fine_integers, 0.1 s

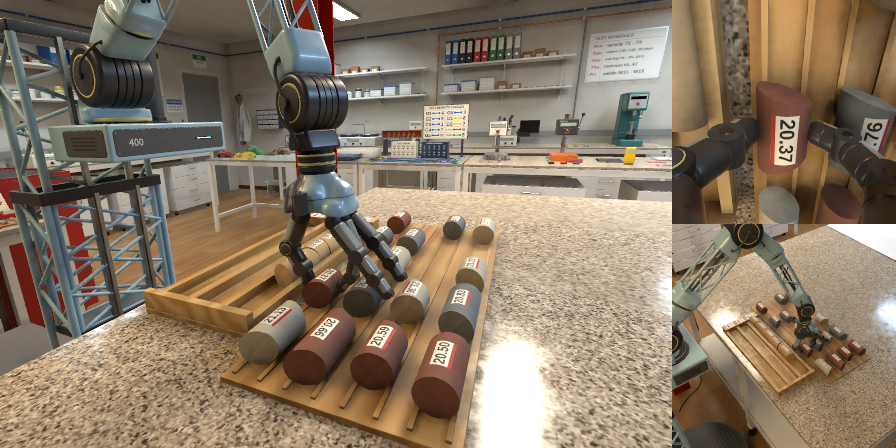R 670 -127 50, 4 -1 -100, 100 -1 4, 39, tips 0 -33 175, 30 118 163, 0 29 177, -30 115 166. Base. Camera 931 -636 301, -41 87 -27, 91 42 -3
66950,-12680,5021,22124,21813,399,3872,0,-3268,17531,3034,11796,16252,0,2934,17743,-3034,11461,16559,0,0,0

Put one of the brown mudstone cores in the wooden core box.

66832,-12729,7204,22117,21806,408,2409,0,-646,16565,3034,10996,16852,0,-967,16044,-3034,10961,16959,3,0,0
